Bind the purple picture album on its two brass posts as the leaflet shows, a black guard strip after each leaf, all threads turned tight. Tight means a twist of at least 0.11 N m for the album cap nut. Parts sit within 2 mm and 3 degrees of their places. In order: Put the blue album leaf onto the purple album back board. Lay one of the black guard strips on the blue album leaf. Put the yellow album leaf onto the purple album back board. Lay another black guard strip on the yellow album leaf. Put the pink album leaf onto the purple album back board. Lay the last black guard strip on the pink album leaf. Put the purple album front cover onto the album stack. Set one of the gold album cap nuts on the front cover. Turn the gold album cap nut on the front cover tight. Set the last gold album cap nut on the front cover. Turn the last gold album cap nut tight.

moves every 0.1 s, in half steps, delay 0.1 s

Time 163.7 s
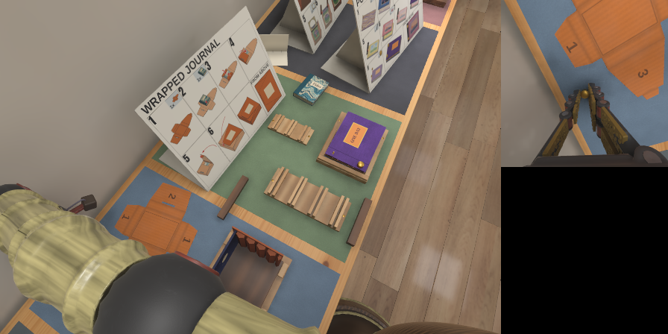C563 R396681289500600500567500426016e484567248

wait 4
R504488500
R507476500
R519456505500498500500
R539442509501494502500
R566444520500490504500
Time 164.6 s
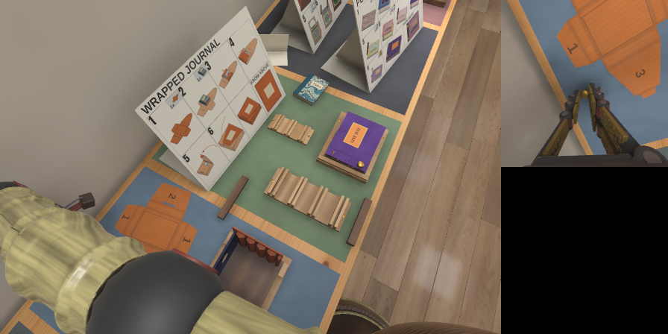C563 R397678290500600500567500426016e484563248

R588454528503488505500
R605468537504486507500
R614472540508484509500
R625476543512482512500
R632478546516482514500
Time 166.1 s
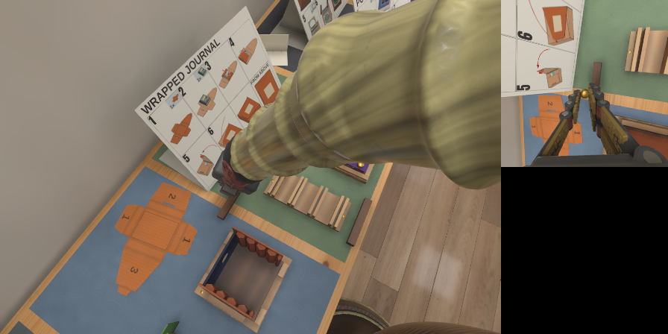C563 R486663323479595524590529466016e536508262

R641500550488482477500
R641502550484482477500
R639502551483482480500
R638504549482482483500
R632504543482484485500
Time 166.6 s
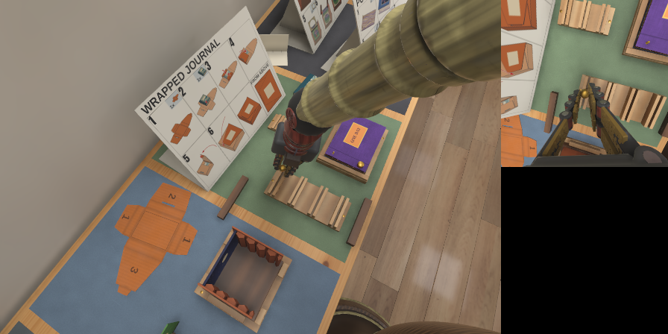C563 R521663336492599512597510479016e551508273

R621504540485486488500
R605506537490490492500
R585510528494494494500
R565510521496498498500
R541510513
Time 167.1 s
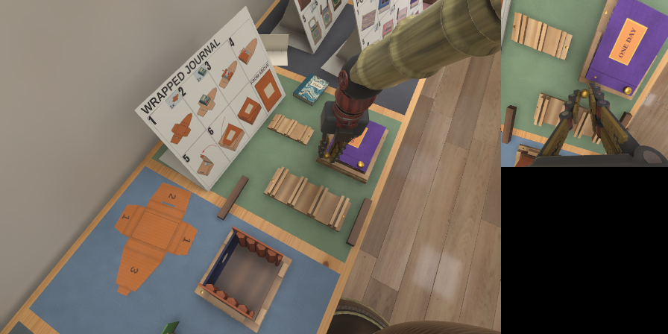C563 R550666346499600501599501489016e565513283

R521504508
R507502500
hold
hold
hold
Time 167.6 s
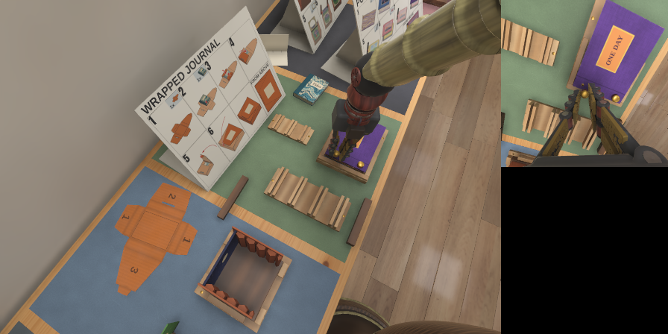C563 R556668348500600500599500490016e568515285

hold
R498496497
hold
hold
R500496496
hold
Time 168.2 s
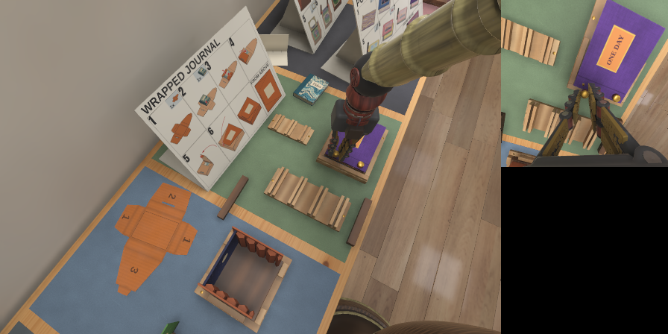C563 R555668348500600500599500490016e568515285

hold
R500498504
R501500509
R499502514
R501504516
R501506509
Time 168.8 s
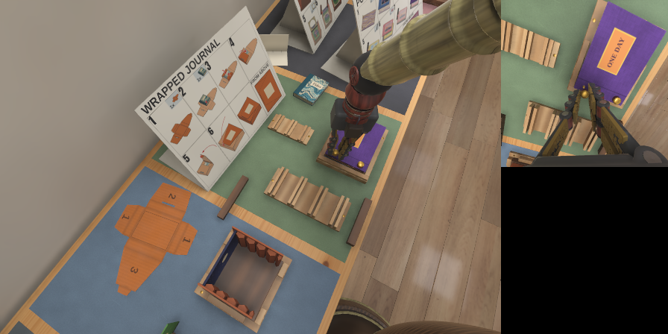C563 R555668350500600500599500490016e568516286

R501506502
R499504498
R501502497502508499500
R501500497500548500500
R501498497500594500500
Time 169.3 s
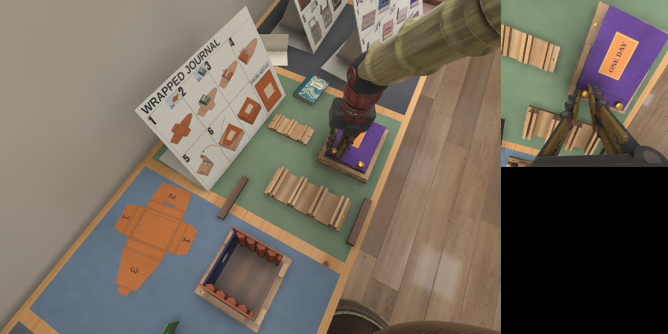C563 R555671352500600500599500488016e567518288

R501496497500622500500
R501496497500628500500
R501496497500628500500
R501498497500628500500
R501498497499628498500
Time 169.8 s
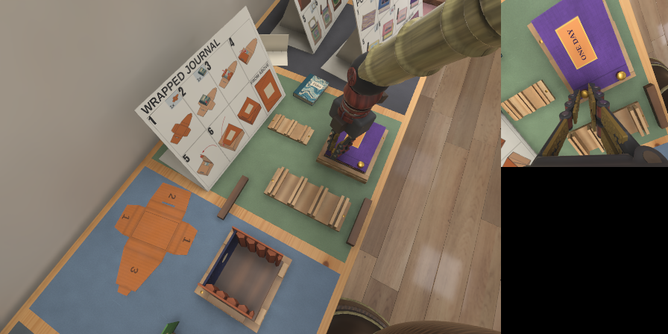C563 R555671352500600500546500411016e568518288

R501498497500628500500
R501498497500628500500
R499498498500628500500
R499498498500628500500
R499498498500628500500
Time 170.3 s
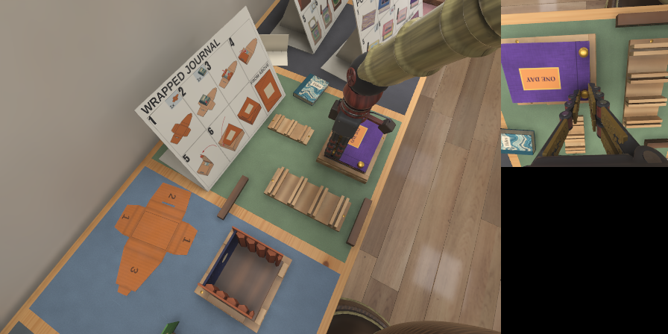C563 R555671352500600500441500419016e567519288

R499498498500628500500
R499498498500628500500
R499498498500628500500
R499498498500628500500
R499498498502628499500
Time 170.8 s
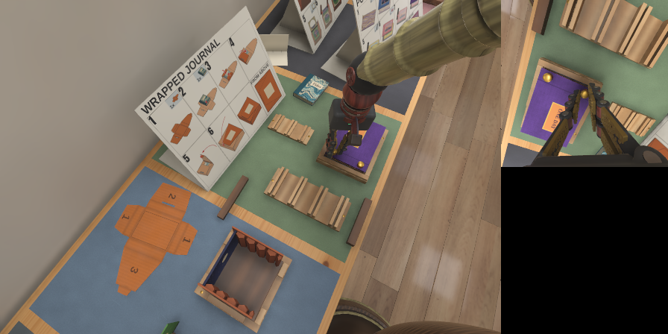C563 R555671352500600499401500517016e567519288

R499498498502628499500
R499498498502628499500
R501498497500630500500
R501498497500630500500
R501498497502628499500
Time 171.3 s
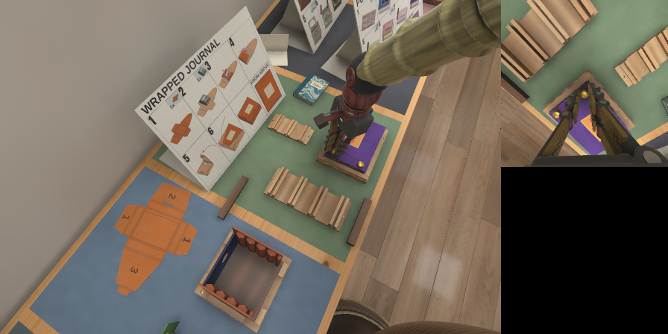C563 R555671351500600499472501596016e567519288

R501498497502628499500
R501498497502628499500
R501498497500628500500
R501498497500620500500
R501498497500578500500
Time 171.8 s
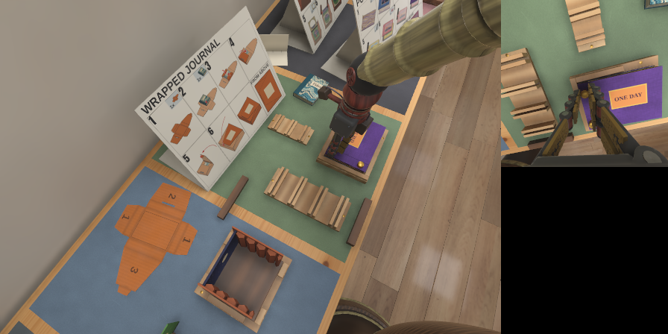C563 R555671351500600500574500567016e567519288

R501498497500532500500
hold
hold
R501496497500500500510
hold
hold
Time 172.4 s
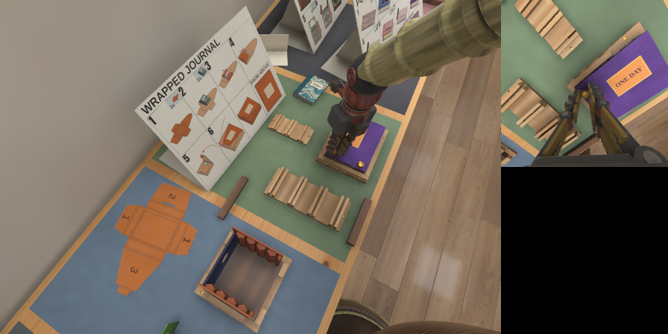C563 R555671352500600500593501537016e568519288

R501496497500492500500
R501496497500450500500
R501496497502404499500
R501496497502378499500
R501496497500372500500
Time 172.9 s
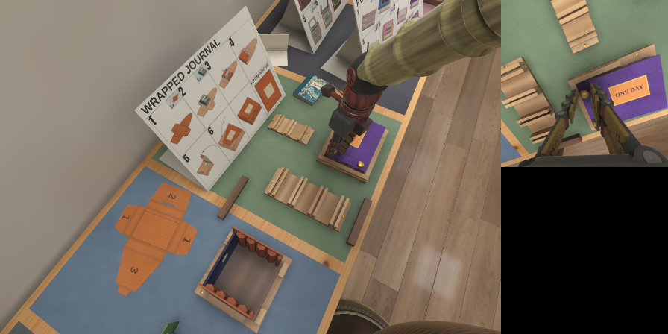C563 R555671352500600500569500573026e567519288

R501496497500372500500
R501496497501372502500
R501496497501372502500
R501496497500372500500
R501496497500372500500
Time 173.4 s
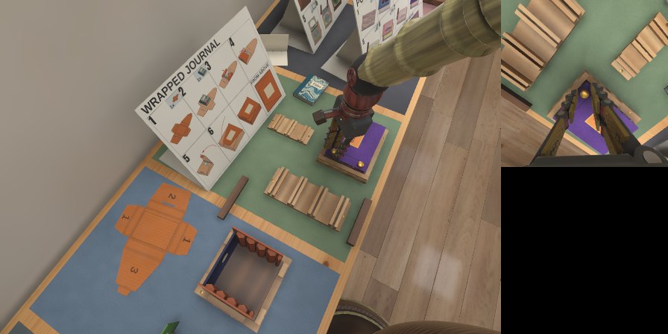C563 R555671352500600500465500594026e568518288

R499496498500372500500
R501496497500372500500
R501496497500370500500
R501496497500370500500
R501496497500372500500
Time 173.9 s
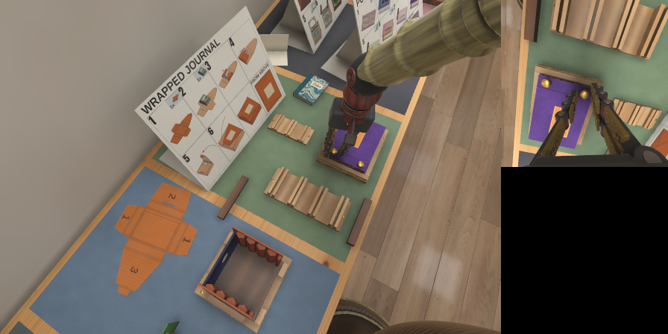C563 R555671351500600500400500509026e567518288

R501496497500372500500
R501496497500372500500
R499496498501372502500
R499496498501372502500
R501496497500372500500
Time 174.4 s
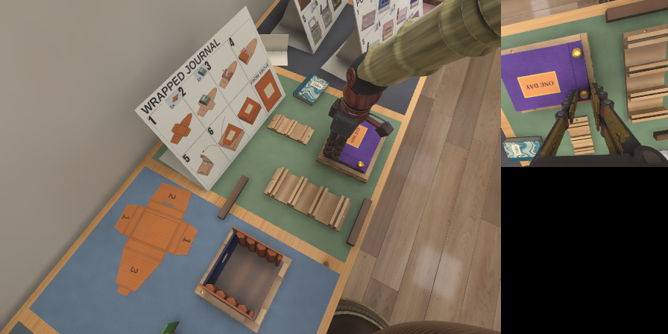C563 R555671352500600500448500415026e567519288

R501496497500372500500
R501496497500372500500
R501496497501372502500
R501496497501372502500
R501496497501372502500
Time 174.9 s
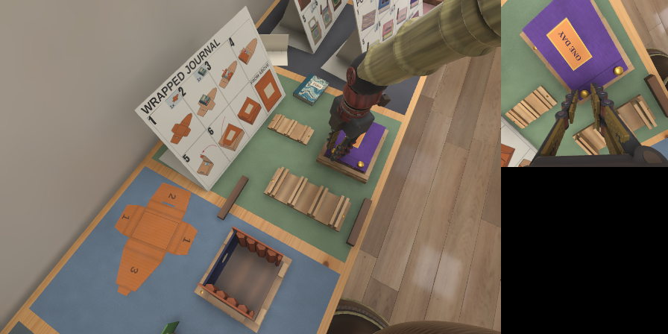C563 R555671352500600499554500416026e567519288

R501496497502372499500
R501496497502378499486
R501496497500416500500
R501496497500460500500
R501496497500488500500
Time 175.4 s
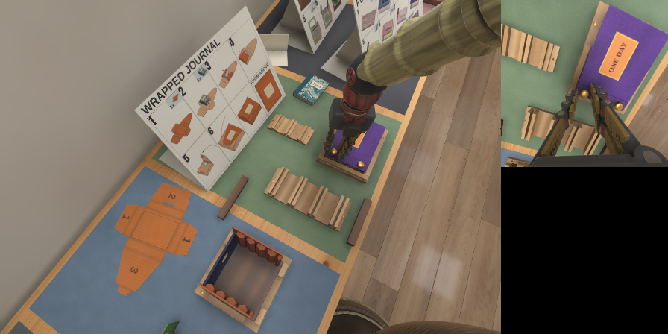C563 R555671352500600500600500492025e567518288

hold
hold
hold
hold
hold
R501496497500550500500
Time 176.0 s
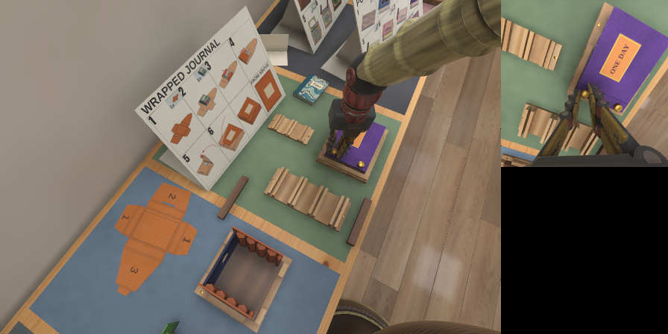C563 R555671352500600500600500495016e567519288

R501496497500600500500
R501496497500626500500
R501496497500628500500
R499496498500628500500
R498496497500628500500
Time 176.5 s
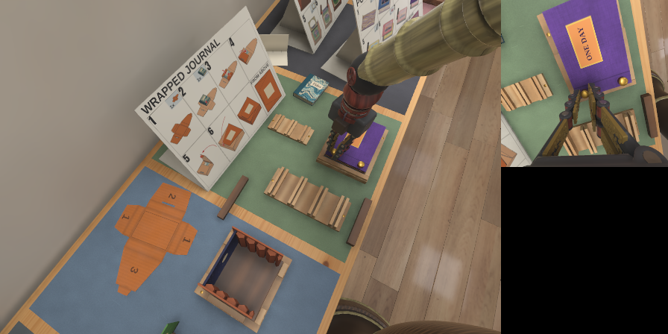C563 R555671352500600500560500420016e568519288

R498496497500628500500
R501496497500630500500
R501496497500630500500
R501496497500628500500
R501496497500628500500
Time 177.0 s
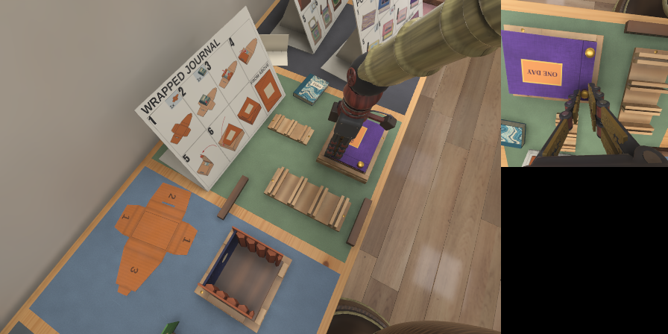C563 R555671352500600500454500411016e567518288

R501496497500628500500
R501496497500628500500
R501496497500628500500
R499496498500630500500
R499496498500630500500
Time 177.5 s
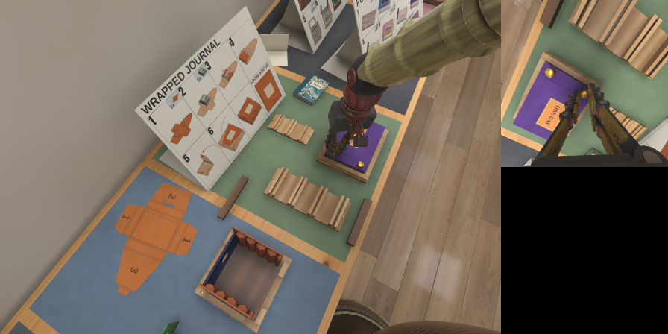C563 R555671351500600500400500502016e567518288

R501496497500628500500
R501496497500628500500
R501496497500628500500
R501496497500628500500
R501496497500628500500
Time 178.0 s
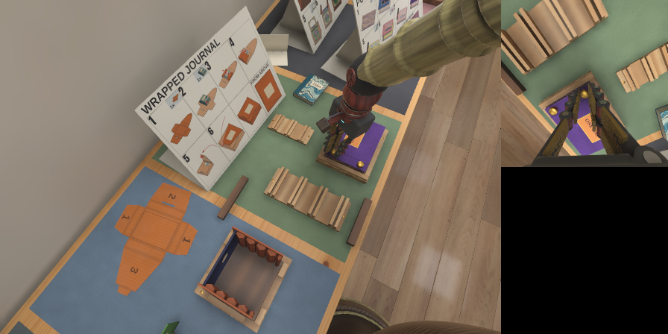C563 R555671351500600500458500591016e567518288

R502496499500630500500
R502496499500630500500
R501496497500628500500
R501496497499628498500
R501496497499622498510
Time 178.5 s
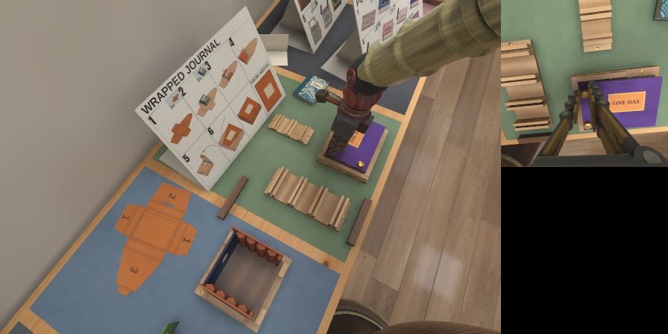C563 R555671352500600500564500577016e567518288

R501496497500584500500
R501496497500540500500
R501496497500512500500
hold
hold
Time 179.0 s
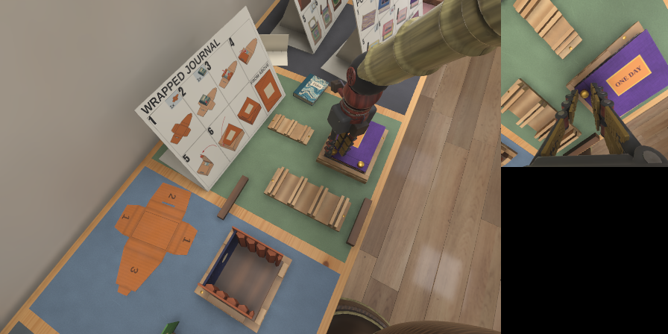C563 R555671352500600499593500536026e567519289

hold
hold
R501496497500450500500
R501496497500400500500
R501496497501374502500
R501496497501372502500
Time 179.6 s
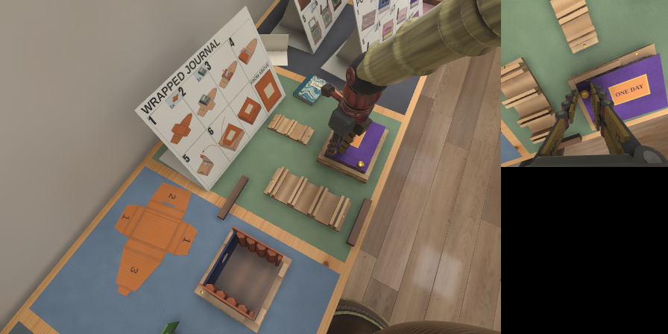C563 R555671352500600499569500572026e567519289

R501496497501372502500
R501496497500370500500
R501496497500370500500
R501498497500372500500
R501496497501372502500
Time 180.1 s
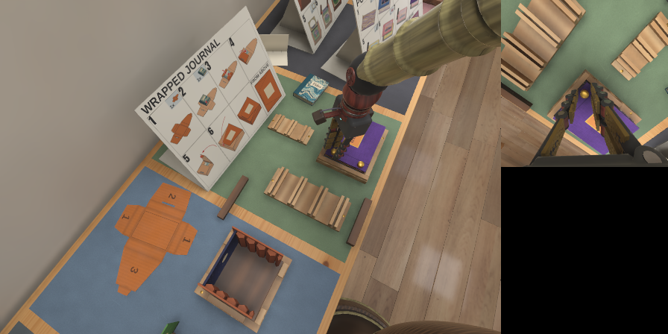C563 R555671352500600500465500594026e567519288

R501496497501372502500
R501496497501372502500
R501498497500372500500
R501496497500370500500
R499496498500370500500
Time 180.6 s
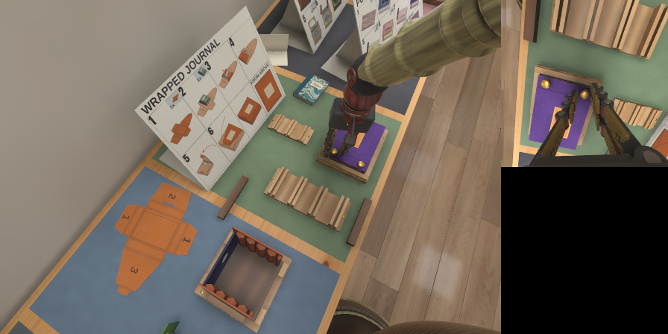C563 R555671351500600500400500510026e568519288

R501496497501372502500
R501496497501372502500
R501496497502372499500
R501496497502370499500
R501496497500370500500
